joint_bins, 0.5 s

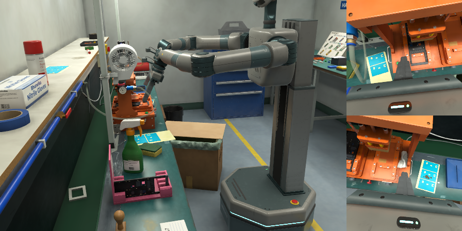R joints 85 49 -84 105 62 -76 58, 726 -286 172, 50 0 -87, 0 -100 0, 0. L joints 87 17 -88 89 63 -82 73, 746 23 157, 44 -1 -90, 0 -100 1, 0. Torso joints 632. Base. Camera 784 1658 632, -11 -94 -33, -99 13 -3

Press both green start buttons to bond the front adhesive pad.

114 124 124 117 116 142 127 0 120 136 119 137 111 138 137 0 126 128 128 128
